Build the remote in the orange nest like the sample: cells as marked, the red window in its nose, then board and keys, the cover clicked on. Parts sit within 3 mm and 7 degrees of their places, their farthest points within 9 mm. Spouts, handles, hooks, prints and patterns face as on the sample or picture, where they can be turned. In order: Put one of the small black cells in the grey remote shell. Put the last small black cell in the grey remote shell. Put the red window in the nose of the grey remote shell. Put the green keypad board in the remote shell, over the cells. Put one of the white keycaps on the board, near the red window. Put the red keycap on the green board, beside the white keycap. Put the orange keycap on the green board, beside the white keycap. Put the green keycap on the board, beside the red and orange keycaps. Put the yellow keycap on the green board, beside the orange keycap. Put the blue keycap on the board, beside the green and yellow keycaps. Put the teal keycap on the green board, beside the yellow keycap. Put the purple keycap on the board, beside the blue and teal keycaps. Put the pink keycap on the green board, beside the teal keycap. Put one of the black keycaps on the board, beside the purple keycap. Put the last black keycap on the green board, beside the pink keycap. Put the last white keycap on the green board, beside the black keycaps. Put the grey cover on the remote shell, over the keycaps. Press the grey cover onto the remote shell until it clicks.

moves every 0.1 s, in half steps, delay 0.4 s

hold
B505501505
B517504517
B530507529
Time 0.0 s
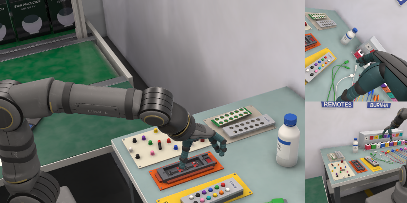C533 R510683466500600500589500545081t513490603i518589604m503590605e410637462

B534509533
B527507527
R496498498
hold
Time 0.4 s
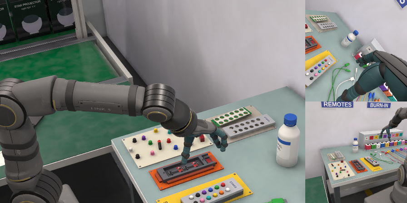C533 R514683475500600500587500549081t513490603i518589604m503590605e415637467

hold
hold
R504500502
hold
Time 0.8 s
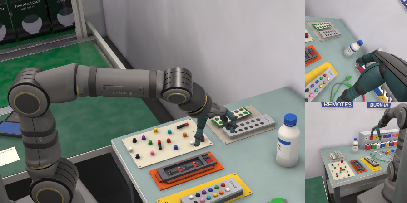C533 R519683486500600500585500553081t513490603i518589604m503590605e420637472

hold
hold
hold
Ri499500500m500493500
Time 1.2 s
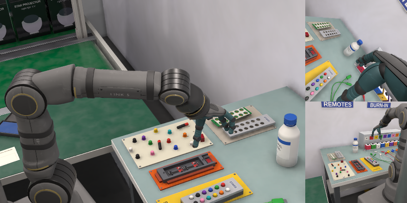C533 R518683486500600500585500553081t513490603i518589604m503590605e420637472

Ri497500500m500474495
Ri496500500m501455478
Ri496500500m502457461
Rm501474464
Rm500492482
Rm501498492
hold
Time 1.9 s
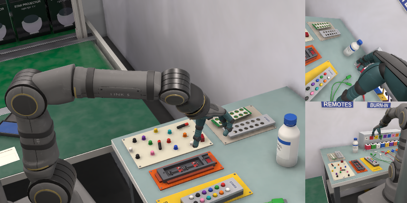C533 R518683486500600500585500553069t513490603i515589604m505553593e420637472

R500502503t500503501i500497501
R497506510500502500500t500508501i500491501m500500499
R489514521500504500500t500511501i500488501
R479526542500508500500t500512501i500490500
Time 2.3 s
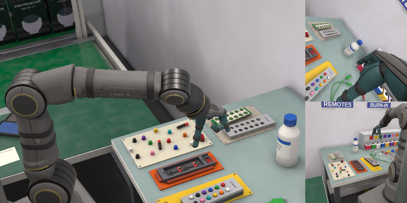C533 R518683486500600500585500553060t513489603i513588604m505537564e420637472

R466542564501514502500t500511500
R457554584503518500500t500511500i500494499
R448564599503520500500t500510500i500491500
R444568607503522500500t500510500i500489500
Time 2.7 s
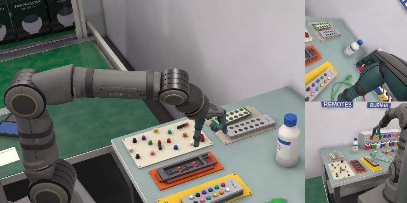C533 R517685488500600500585500552045t513499605i513576607m505537563e418637472

R442570611503522500500t500509500i500489500
R442570611503524500500t500509500i500488500
R442572611503524500500t500509500i500494500
R442572611503524500500t500504500i500495500
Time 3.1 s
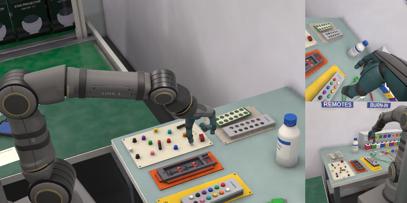C533 R511693501500600501590499544029t513511605i513568606m505537563e411637474

R442572611504524499500t500505499e493506543
R442572611506522501500t500506498i501491498m500500499e496508551
R442572611506522501500t500502500i500499500m500500499e499510561
R440574612506522501500m499500500
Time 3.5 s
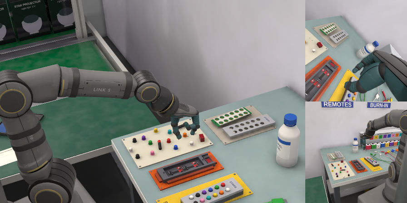C533 R501704518500600502595499532013t513521605i513556606m505537563e407638477

R442576608504522499500m500500501
R448582593503518500500
R460584572503514500500
R474574545502510503500
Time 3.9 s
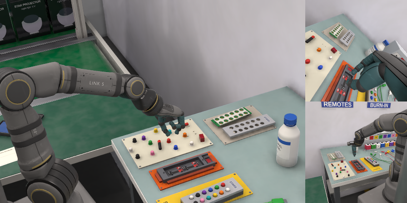C533 R492715536501600504598498520006t513525604i513552605m505537562e407640486

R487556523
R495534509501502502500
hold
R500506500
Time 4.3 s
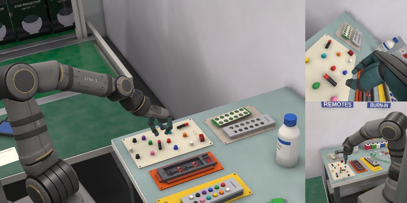C533 R485728550502600505599497510008t513524605i513554606m505537563e404645500

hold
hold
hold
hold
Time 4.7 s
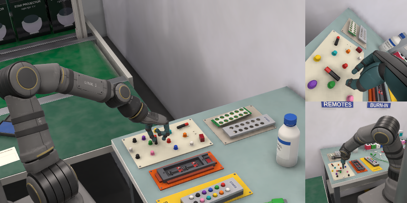C533 R483733552502600505600498508008t513524605i513554606m505537563e404647503

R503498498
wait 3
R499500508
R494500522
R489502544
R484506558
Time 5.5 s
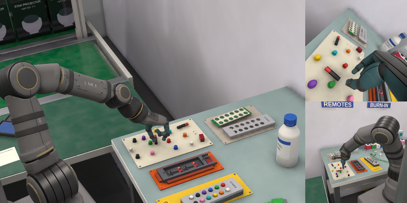C533 R483733552502600505600498508008t513524605i513554606m505537563e404647503

R488518550
R492530532
R497534515
R501532504
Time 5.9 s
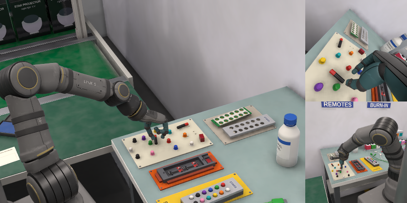C533 R482734557502600505600498508008t513524605i513554606m505537563e403649506

R500522500
hold
hold
R502504499t499504500i500496500
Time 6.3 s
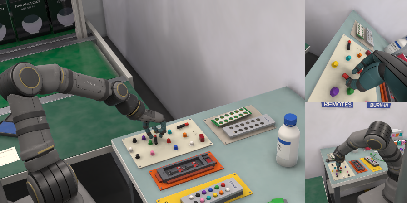C533 R481738562502600505600498508008t513524605i513554606m505537563e403652510

Rt499506500i500493500
hold
Rt500507499i501492499
Rt500507499i501493499
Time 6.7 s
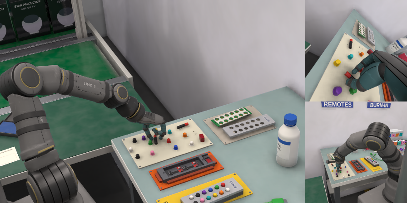C533 R481739561501600506600498508008t513525605i513554606m505537563e403652511

Rt500504499i501496499m500500499
Rt500508497i501492497m500500497
Rt500509497
Rt500510497i501492497m500500497
